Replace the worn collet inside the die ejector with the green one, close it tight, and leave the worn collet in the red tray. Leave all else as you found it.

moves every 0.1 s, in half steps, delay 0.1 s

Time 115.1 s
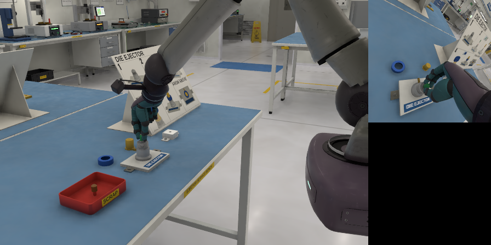C519 R469592488500600500455500589006t515534624i524555626m506554625r490543556l478542551e542476443

R503476499t500495500i500505500m500505500
R502452501t501486500i501515500m500518500r500500503l501498502
R498442506500498500500i499516500m500518501r500499504l501497503
R493452515500496500500t500492500m500513501r500497504l500498505
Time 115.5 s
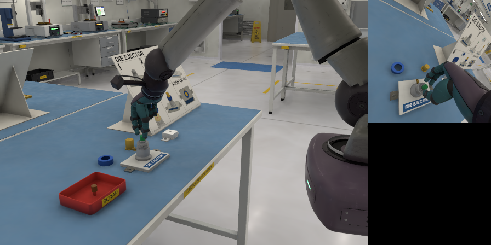C519 R469586488500600500454500589032t515522624i525569625m506569625r490542558l479540553e545474443

R476476543500488500500t500498500i499505500r500499505
R458500572500480500500l500500503
R445534598500472500500r500500504
R440556607500470500500r500500502l501500502
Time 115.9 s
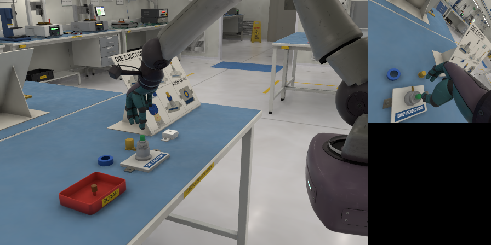C519 R462586500501600500444500583038t515520624i524574625m506574626r490540564l478539557e544478450

R452560592499474502500r500500502
R464548566499480502500r500500502l501500502e489566574
R481528538e496542545
Rl500500501e499522523
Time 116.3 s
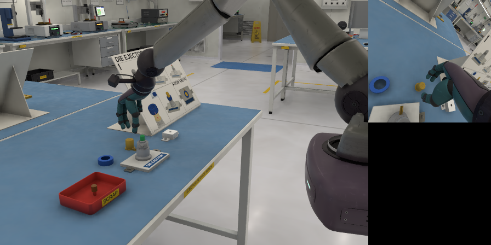C519 R456594510501600499436501577038t515520624i524574625m506574626r490540566l479539559e542489463

hold
hold
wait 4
R501498496
hold
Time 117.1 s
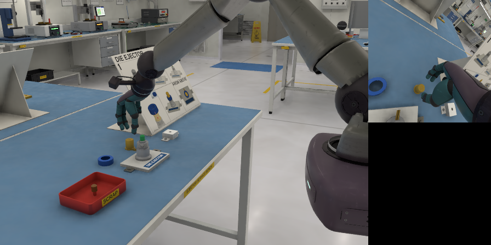C519 R456594511500600500436500577038t515520624i524574625m506574626r490540566l479539560e542490464

hold
hold
hold
R503512499
R503526499
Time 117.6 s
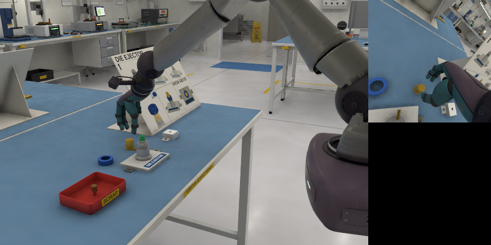C519 R456594510500600500436500577038t515520624i524574625m506574626r490540566l479539560e542490464

R501546498
R501556498
R501550498
R503538499
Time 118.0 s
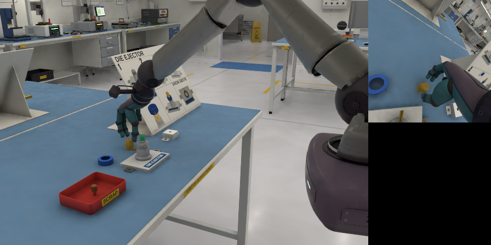C519 R456604510500600500436500577038t515520624i524574625m506574626r490540566l479539560e537494464

hold
R503508499
hold
hold
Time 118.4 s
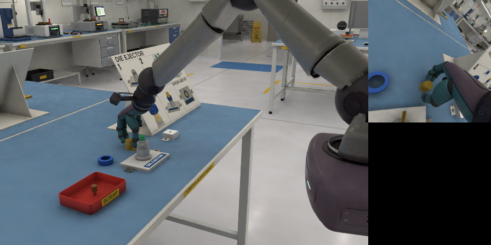C519 R456605510500600500436500577038t515520624i524574625m506574626r490540566l479539560e536495463

hold
Rt500505500i500495500m500494500
hold
Rt500505500i500495500m500494500
Rt500504500i500495500m500494500
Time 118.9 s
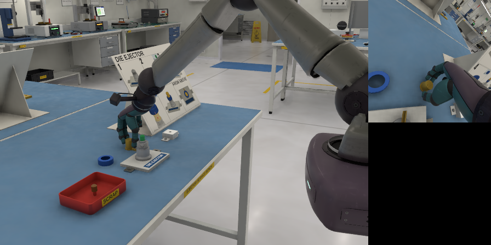C519 R456605510500600500436500577027t515525624i524568625m506567626r490540566l479539560e536495463

Rt500504500i500495500m500494500
Rt500504500i500494500m500494500
Rt500504500i500494500m500494500
Rt500499500i500496500m500499499
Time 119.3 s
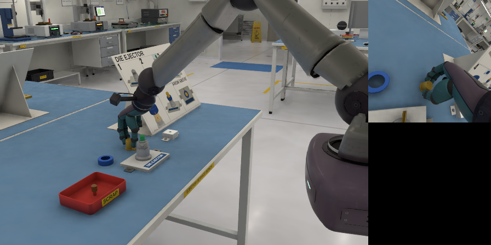C519 R456605510500600500436500577021t515527625i524563626m506562626r490540566l479539560e536495463

Rt500508498i499497499m500496498r500500499l500500499
Rt501517495i498495497m500493496r500500497l501500497
R501496498t502520494i498494497m500492496
R500484500t501515496i499494498m500493497r500500497l501501497
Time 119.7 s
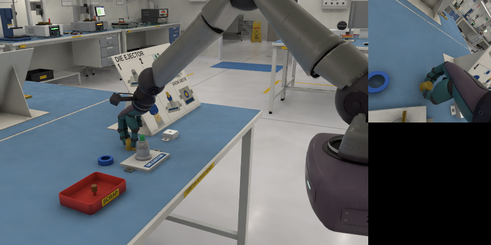C519 R456605510500600500436500577018t515528624i523563625m506562625r490540564l479539557e536495463

R501466498r500500497l501500497
R506436494i499493498r500500497l500500498
R513408479500504500500r500500497l500500498e543448484
R531388451500512500500t501515496r500500497l500500498e548422455
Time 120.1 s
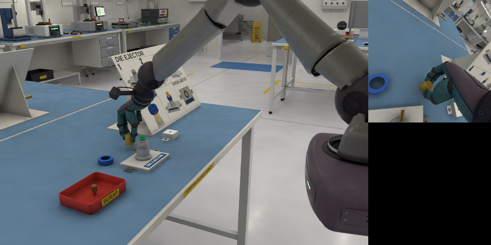C519 R456597509500600500436500577018t515528624i524563625m507562625r490540561l479539554e540490462

R547386421500522500500t501516496i499492498m499492497l500501498e549408426
R558412399500528500500t501518494i499491497m499491496r500501497l500501498e539412405
R562446394500530500500t502519494m499490496e529428404
R554478412500526500500l500501499e516452425
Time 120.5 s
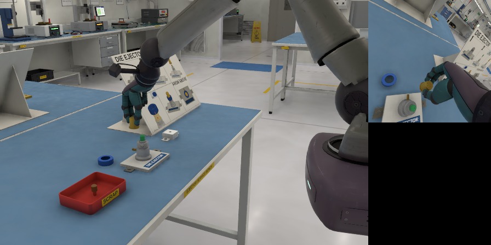C519 R465582493499600500449500586018t515529624i524562625m506562625r490541557l479540552e547476449

R539500437501520498500i498491497r499501499l500501499
R524506464t501519494
hold
Rr500502499l500501500
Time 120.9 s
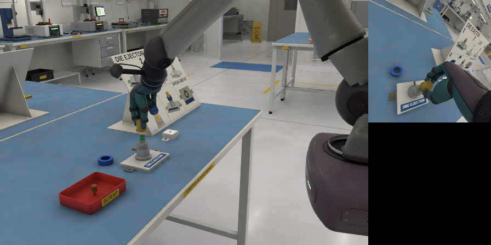C519 R469582487500600500454500589018t516529624i524563625m505561625r490542556l478541551e547473442

hold
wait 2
R502500501
R501506503
R499510504
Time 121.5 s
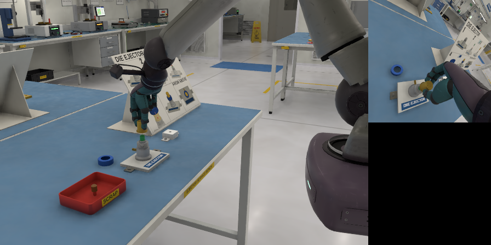C519 R469583487500600500454500589018t515529624i524563625m505562625r490543556l478542551e547473442

R499512502
R500512500499500502500
R502512501
R503512499
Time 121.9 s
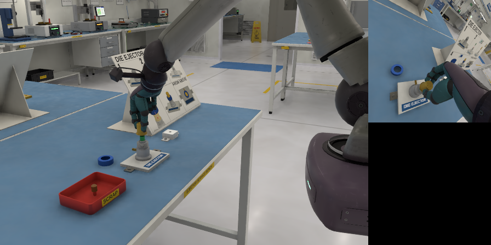C519 R469585488500600500455500589018t515529624i524563625m505562625r490543556l478542551e546474443

R503514499
R503514499
R502514501
R502512501
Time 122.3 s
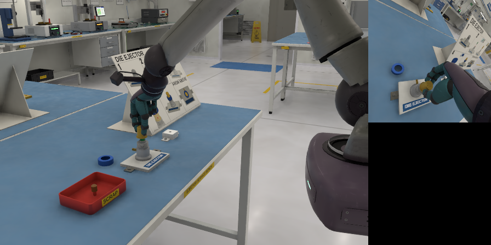C519 R469588488500600500454500589018t515529624i524563625m505562625r490543556l478542551e544474443

R502512501
R503512499
R503512499
R503510499
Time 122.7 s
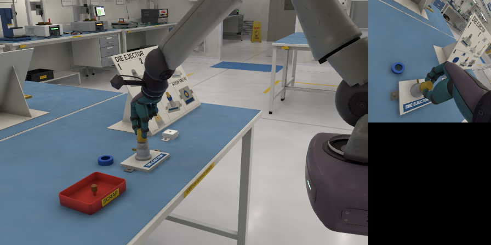C519 R469590488500600500455500589018t515529624i524563625m505562625r490543556l478542551e543475443

hold
hold
R500500500
hold
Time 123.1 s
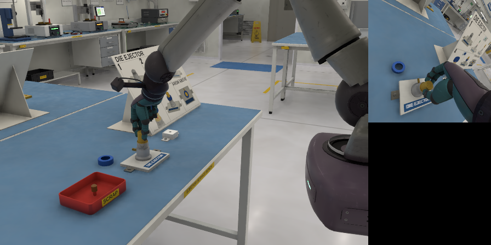C519 R469591488500600500455500589018t515529624i524563625m505562625r490543556l478542551e542476443

hold
Rt500511497i499495498m500495498
Rt500501500i500499500m500499500
Rt500498500i500502500m500502500
R503496499t500497500i500504500m500504500
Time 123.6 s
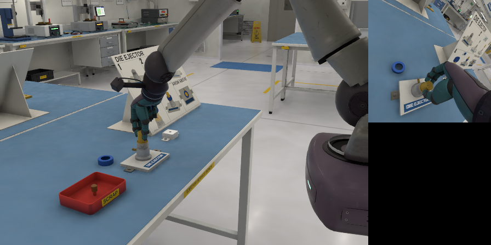C519 R469591488500600500455500589021t515527624i524563625m505562626r490543556l478542551e542476443

R503474499t500492500i500510500m500511500r500499502l500499501
R503452499500498500500t501484499i500516500m500519499r500498504l500499502
R496446499500488500500t500488500m501514500r500496505l501498505
R484456497500472500500t500494500i500507500r500498506l501499503
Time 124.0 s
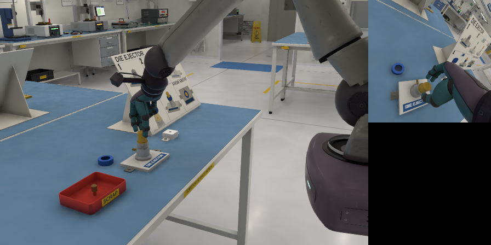C519 R468584487500600500451500587051t515513624i524579625m506580625r490540560l478540554e546473442

R456486494500442500500r500500504l501499505e522512549
R428512489500412500500r500501503l501499504e516540593
R412538486500396500500r500500502e515576637
R408554487500390500500r500500502l500500502
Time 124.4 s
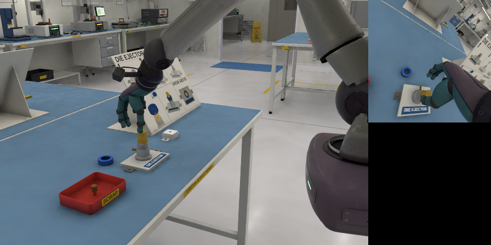C519 R459586486501600500422501562052t515513624i524580625m506581625r490541564l479539558e549478454

R407562489499392502500r500500502l500500501
R420554493499400504500
R438540497498412506500
R462522500498438506500
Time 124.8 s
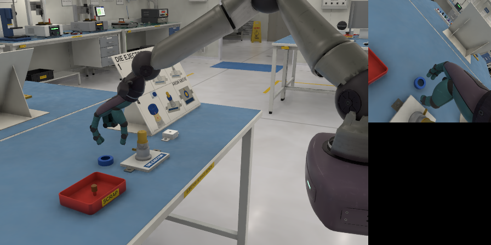C519 R445595484502600500400502510052t515513624i524580625m506581625r490540566l479539559e551504481

R481510500498464506500
hold
hold
hold
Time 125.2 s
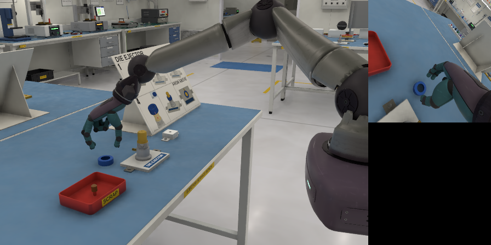C519 R442596484500600500400500494052t515513624i524580625m506581625r490540566l479539559e553513487

hold
R501514496
R501528496
R501548496501500498500
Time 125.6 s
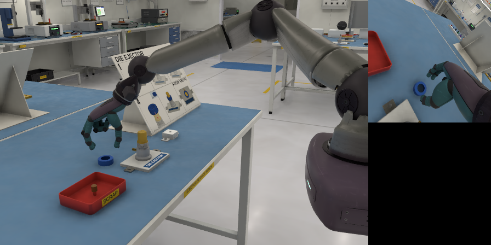C519 R442599484500600500400500494052t515513624i524580625m506581625r490540566l479539559e552514487

R501558498e486534506
R503552499
R502538501
hold
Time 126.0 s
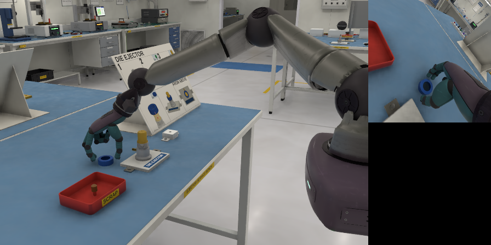C519 R442607484500600500400500494052t515513624i524580625m506581625r490540566l479539559e550519488

hold
R503502499
hold
hold
hold
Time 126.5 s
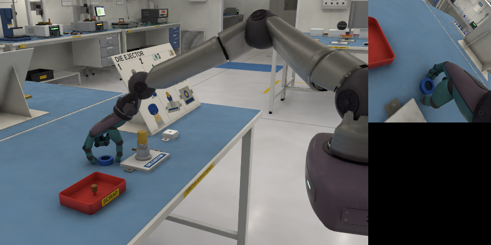C519 R442608484500600500400500494052t515513624i524580625m506581625r490540566l479539559e550519488

Rt500505500i500495500m500495500
hold
Rt500505500i500495500m500495500
Rt500504500i500495500m500495500
Rt500504500i500495500m500495500
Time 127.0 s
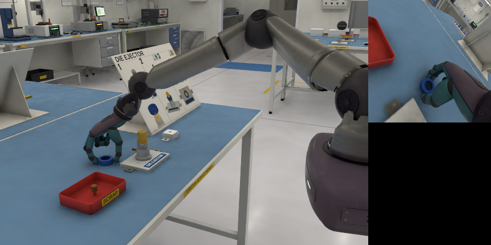C519 R442608484500600500400500494042t515518624i524575625m506576625r490540566l479539559e550519488

Rt500499500i500500501m500495500
Rt500503500i500499500m500499500
Rt501512498i499495499m500496498r500500498l500500498
R501500498t502520496i499491498m500493497r500500497
Rt502521495i499490498m500491497l501500497
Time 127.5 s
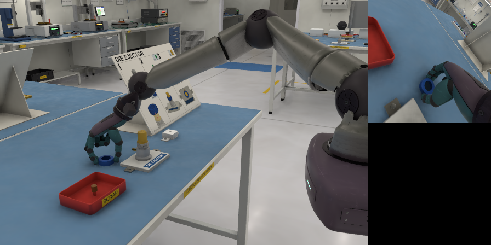C519 R442608484500600500400500494038t515520624i524573626m506573625r490540564l478539558e550519488

R501492498t501521495i499489497m500490497r500500497
R501480498r500500497l501501498
R503456499500494500500l501500498
R506426500500486500500r500500497l500500498
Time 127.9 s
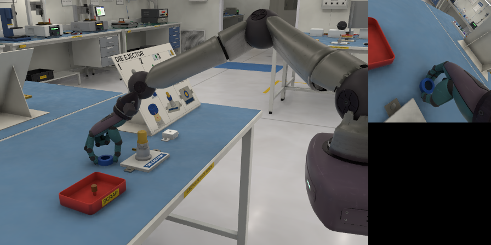C519 R442606484500600500400500493037t515520624i524572625m507572625r490540561l479540555e551518487

R515404500499464502500
R527392502500432500500t502520495r500501497l500500498
R542398505500404500500e528564530
R564418510498382499500r500501498l500501498e512574523
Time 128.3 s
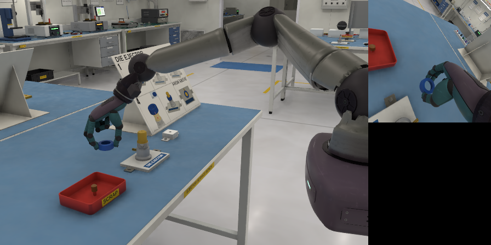C519 R445592484501600501404501470037t515520624i524572625m507572625r490541558l479540553e556522491

R582442512497370501500e494568513
R593468511497364501500e470554501
R591484511498360499500r499501499l500501499e445544487
R579494509498360499500
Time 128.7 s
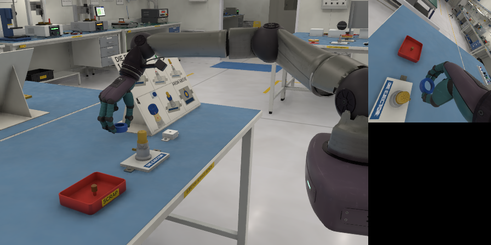C519 R457583486500600502447501415037t515520624i524572625m507572625r490541557l478541552e554531492

R565500506497366497500
R547504503497386497500
R534508500497414495500
R520508498499448497500
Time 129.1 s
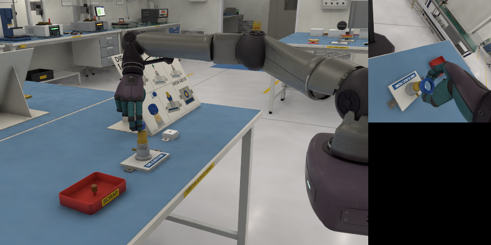C519 R468583488499600500520500402037t515520624i524572625m507572625r490542556l478541551e542533487

hold
hold
hold
hold
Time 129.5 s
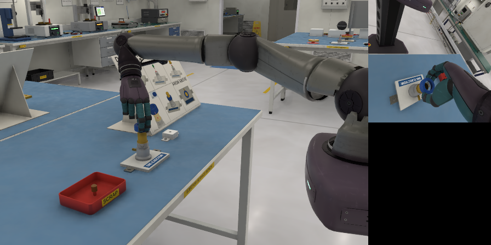C519 R469584488499600500531500405037t515520624i524572625m507572625r490542556l478541551e540533486

R501498498501500498500
R501502498
R501506498t503520495i498489498r500501499
R503510499
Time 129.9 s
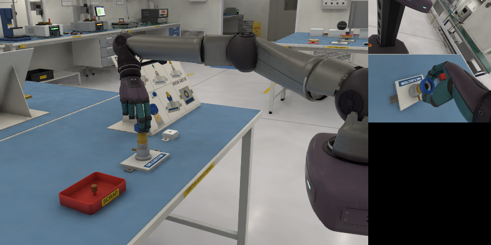C519 R469584488500600500531500405037t515520624i524572625m507572625r490542556l478541551e540534485

R503510499
R503512499
R501512498
R501512498
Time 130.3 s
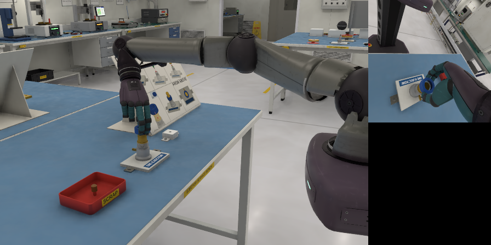C519 R469587488500600500531500405037t516521624i524573625m507572625r490543556l478541551e540534485

R501512498
R503512499
R503512499
R503512499
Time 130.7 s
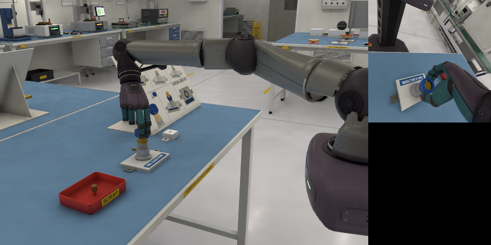C519 R469589488500600500531500405037t516521624i524573625m507572625r490543556l478541551e540535486

R503512499
R503512499
R503512499
R503512499
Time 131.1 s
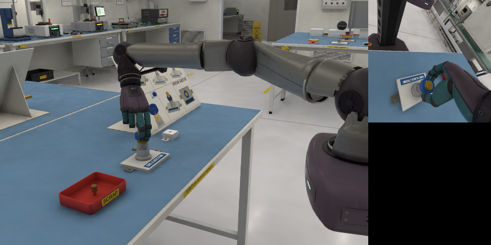C519 R469591488500600500531500405037t516521624i524573625m507572625r490543556l478541551e540536486

R501512498t500520496
R501512498e498514499
R501512498
hold
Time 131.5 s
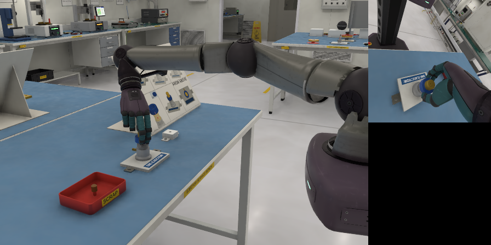C519 R469594488500600500531500405037t515520624i524572625m507572625r490543556l478541551e540538486

R503504499
hold
hold
R501500498500522500500
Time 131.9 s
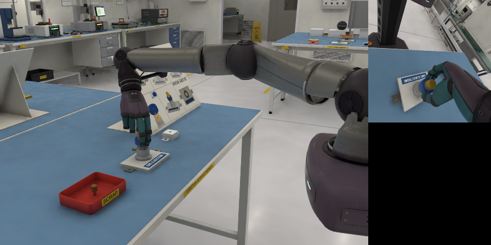C519 R469594488500600500530500405037t515521624i524573625m507572625r490543556l478541551e540539486

R501500498500550500500
R503500499502584501500e590500546
R503500499501612503500
R503500499499630502500
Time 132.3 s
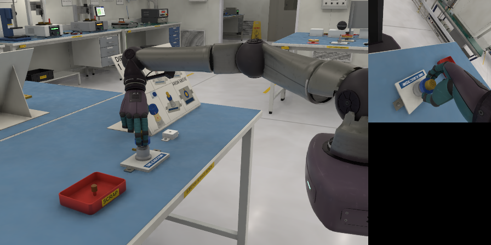C519 R469594488501600501493501400037t514521624i524573625m507572625r490543556l478541551e551538492

R503500499499638502500e644470542
R503500499499640502500t503520495
R501500498499640504500
R503500499499632504500
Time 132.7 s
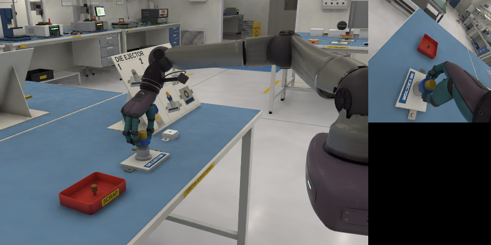C519 R469594488502600501425502434037t515520624i524572625m507572625r490543556l478541551e573530497

R503500497499624504500e543360465
R503500497499612504500
R502500494499602502500
R502502494499592502500
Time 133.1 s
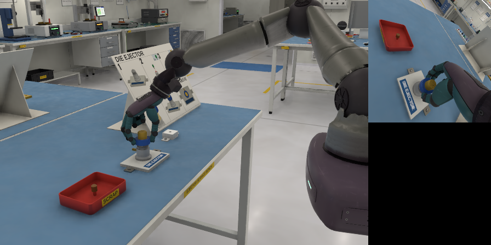C519 R469594488501600500400501494037t515520624i524572625m507572625r490543556l478541551e575506489

R504502495501586503500
R503500497501580503500e373362333
R503500499502574501500
R503498499500570500500
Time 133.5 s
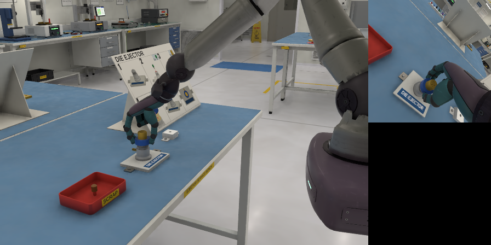C519 R469595487500600500408501539036t513520624i524572625m506572625r490543556l478541551e557482465

R503498499500572500500
R503498499502582501500
R501496498502592501500
R501496498504606499500
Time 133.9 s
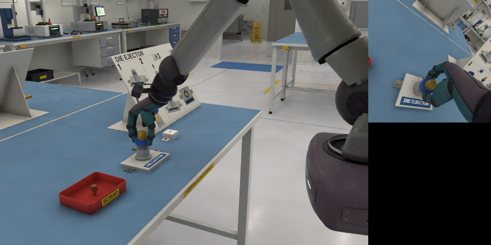C519 R469595488500600499433501575037t514521624i524572625m506573625r490543556l478541551e540476441

R501498498503620499500
R501498498503632499500e431540453
R499498496503638499500
R499498496501640498500
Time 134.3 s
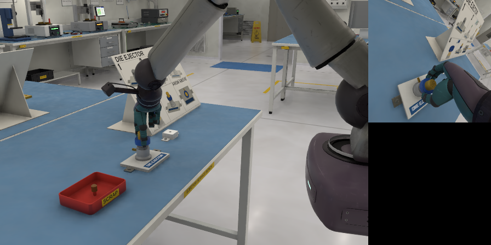C519 R469595488499600500497500600037t515520624i524572625m506572625r490543556l478541551e530481431

R499498496501640498500t504522495i499490498m499492498
R501498496499640497500e429588519
R502498494499640497500
R502498494499632497500
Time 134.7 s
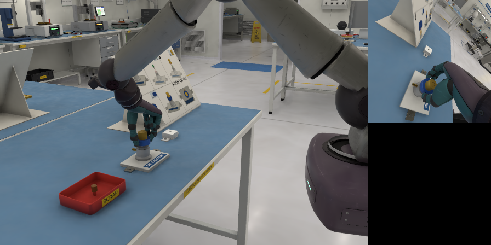C519 R469595488499600501569500572037t514520624i524572625m506572625r490543556l478541551e518493433

R502498494499612497500
R499498496499582497500
R501498496498548499500
hold
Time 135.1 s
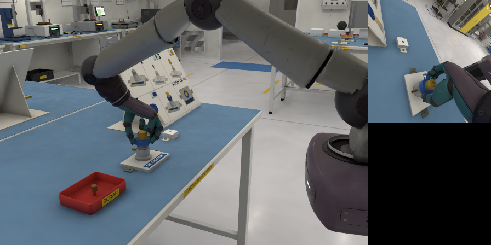C519 R469595488500600501596500528037t515520624i524572626m505572625r490543556l478541551e513504438

hold
R501498498498502499500
hold
hold
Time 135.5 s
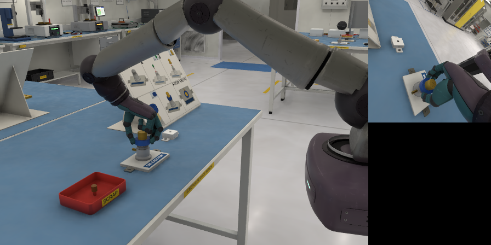C519 R469595487500600501597500525036t515520624i524572626m505572625r490543556l478541551e513505438

Rt502517497i499491498m500493499
R501498498500494500500t501506499i500496499m500497499
R501498498500478500500t500499500i500501500m500501500
R501498498500456500500t500497500i500503500m500503500e511470485
R501498498500422500500t499495500i500504500m500505500
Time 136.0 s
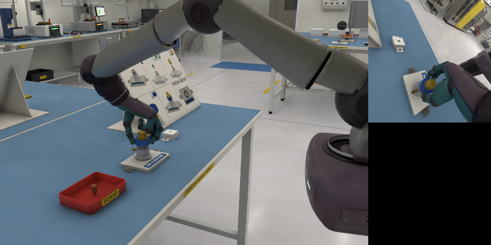C519 R469594487500600500595500531039t516519624i524574626m505573625r490543556l478541551e513503437

R503500499500392500500t499495500i500505500m500505500r500499502l501498502
R503498499500372500500t499497500m501503500r500498506l501498505
R503498499500362500500i500501500r500499505l501498505e562412472
R501498498501358498500t500501500r500499503
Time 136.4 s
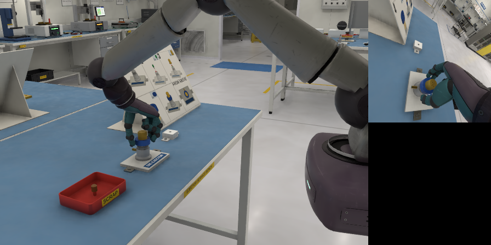C519 R469595488500600500554500584049t515514624i524579626m506578625r490541561l479539555e520490431

R501498496501358498500r500500502l500500502
R501498496500358500500r500500502l500500502
R504498495500360500500r500500502e570448525
R504500495500370500500r500500502l500500502
